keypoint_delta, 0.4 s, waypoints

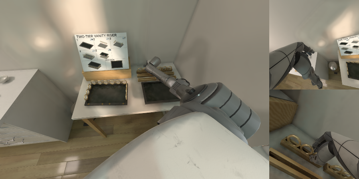R 143 695 807, -1 99 14, -10 -14 99, 16, tips 16 36 133, 24 68 135, 7 68 135, -11 69 131. L -479 -83 327, 0 100 0, 61 0 -79, 104, tips 9 10 133, 25 -112 135, 6 -113 135, -11 -113 131. Base. Head -38 52. Camera 1622, 0 80 61, 100 0 0

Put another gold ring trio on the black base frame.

R500501500500500504500501495t500501501i500498501m500497501r500496500 L500500500500500501500500501 B500500500 E502498
